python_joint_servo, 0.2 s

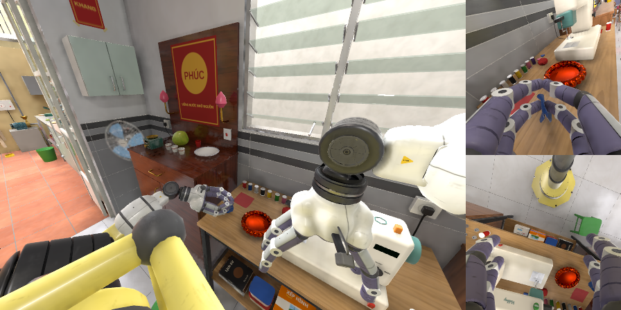R joints 112 3 -88 102 -68 88 155, 449 129 1071, 0 0 -100, -56 83 0, 202, tips 30 -117 235, 29 116 235, -29 116 235, -29 -116 235. L joints -27 42 38 112 -76 57 -167, 586 638 856, 76 -55 -35, -65 -68 -34, 0, tips 29 7 235, 29 -11 235, -29 -13 235, -29 12 235. Torso joints 600. Camera 131 70 1500, 60 69 -41, 76 -65 0
right.servo_j([1.958, 0.044, -1.542, 1.782, -1.183, 1.534, 2.712])
right.gripper.move(0.202)
right.move_thumb(0.030, -0.117, 0.235)
right.move_index(0.029, 0.116, 0.235)
right.move_middle(-0.029, 0.116, 0.235)
right.move_ring(-0.029, -0.116, 0.235)
left.servo_j([-0.469, 0.731, 0.655, 1.954, -1.332, 0.999, -2.915])
left.gripper.move(0.000)
left.move_thumb(0.029, 0.007, 0.235)
left.move_index(0.029, -0.011, 0.235)
left.move_middle(-0.029, -0.013, 0.235)
left.move_ring(-0.029, 0.012, 0.235)
torso.move(0.600)

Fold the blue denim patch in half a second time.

left.servo_j([-0.472, 0.725, 0.653, 1.957, -1.334, 0.997, -2.919])
left.move_thumb(0.029, -0.024, 0.217)
left.move_index(0.029, 0.034, 0.209)
left.move_middle(-0.029, 0.032, 0.209)
left.move_ring(-0.029, -0.031, 0.209)
